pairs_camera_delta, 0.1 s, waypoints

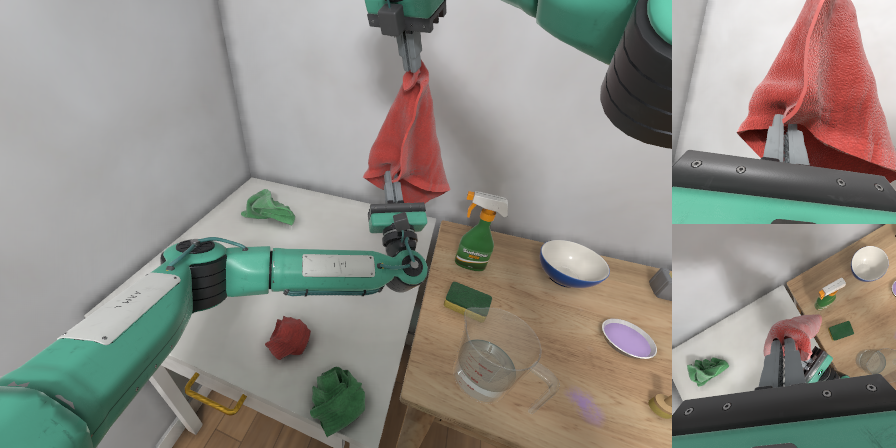R 133 -282 552, 32 47 82, 74 42 -53, 3. L 120 -101 687, -5 -92 39, 100 -4 5, 3. Base. Head 12 38. Camera 1393, 0 -78 -62

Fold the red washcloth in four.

R: position x=+0 y=+2 z=-1 rotation rx=+0.1 ry=-0.2 rz=+0.0 grip=+1 | L: position x=-5 y=+0 z=+0 rotation rx=-1.6 ry=-0.4 rz=+0.9 grip=-2 | base forward=+0 left=+0 turn_left=+0.0 | head pan=+0.0 tilt=+0.2
